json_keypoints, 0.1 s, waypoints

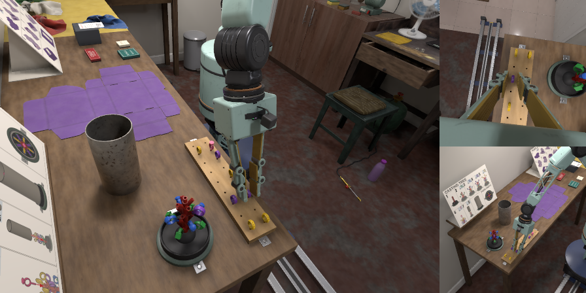R 720 -387 55, 34 0 -94, -1 -100 0, 26. Base. Camera 1030 -699 579, -61 42 -67, 49 87 8
{"arm": {"points": [679.4, -386.6, 168.1, 720.4, -363.7, 55.2, 720.0, -409.9, 55.2]}, "base": [0.0, 0.0, 0.000]}

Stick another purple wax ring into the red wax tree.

{"arm": {"points": [679.4, -386.6, 168.1, 720.2, -376.7, 55.3, 720.1, -396.9, 55.2]}, "base": [0.2, 0.0, 0.000]}
